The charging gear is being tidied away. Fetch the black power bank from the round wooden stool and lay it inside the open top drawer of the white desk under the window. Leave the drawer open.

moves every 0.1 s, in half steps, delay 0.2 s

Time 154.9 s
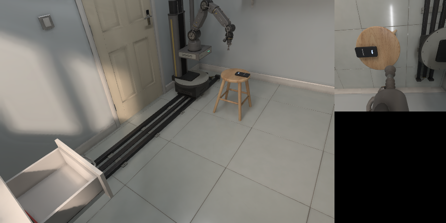C535 R630676747494599489412500547040e588581810

hold
R512508493500502500500
R531522481502506499500
R549538469503510498500
R561548458504516495500
R570556453504520495500
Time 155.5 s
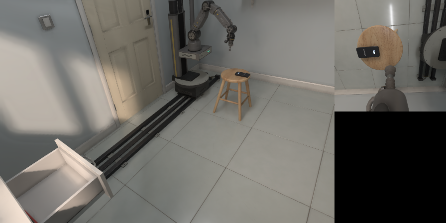C535 R634679745495599490413500549040e591583808

R573560454506522495500
R571564455506522495500
R565570457505524494500
R559576462504522495500
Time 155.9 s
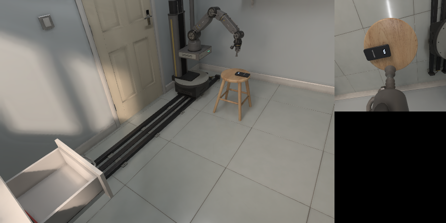C535 R650692734496600495422500562040e603597796

R549582469505518496500
R534576479505512496500
R519562488502506496500
R508540494
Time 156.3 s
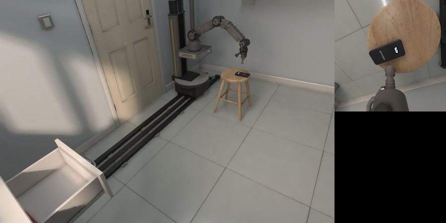C535 R662709726498600500432499573040e613616786

R503518498
hold
R500500500
hold
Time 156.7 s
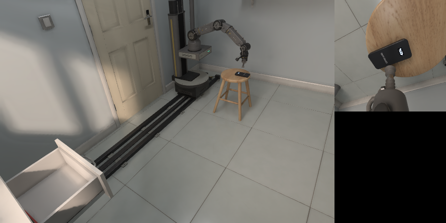C535 R664716725500600500433500574040e614624783

hold
R500518500
R500538500500500500460
R500554500
R500560500
R502552499e513538497
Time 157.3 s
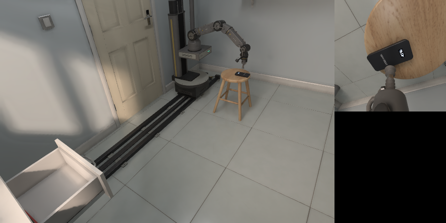C535 R664719725500600500433500574040e615627782

R500540500e512530499
R501528502
R500520500
R500510500
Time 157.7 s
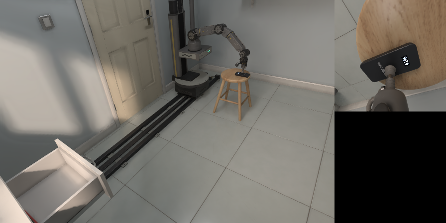C535 R664731725500600500433500574000e617634781

R500504500
hold
hold
R500486500
R499466498
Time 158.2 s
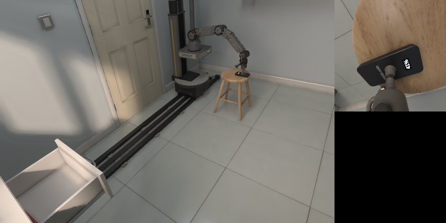C535 R664734725500600500433500574000e617636781

R494438495
R487416493497500500500
R477402487492500499500
R469400483488500497500
